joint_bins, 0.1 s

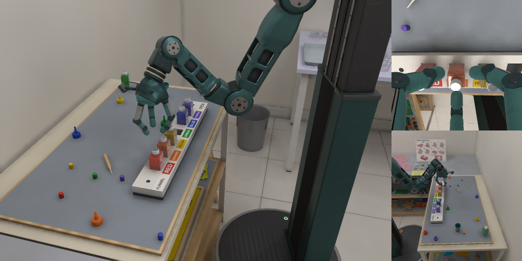R joints -4 18 120 26 -102 155, 470 84 135, 0 4 -100, -73 -69 -3, 39, tips 0 -28 151, 25 14 152, -23 13 151. Torso joints 675. Base. Camera 350 1000 706, 0 -84 -54, -100 1 -1

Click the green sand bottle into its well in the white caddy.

141 135 115 140 137 120 86 128 127 129 128 128 128 128 128 128 128 128 128 128
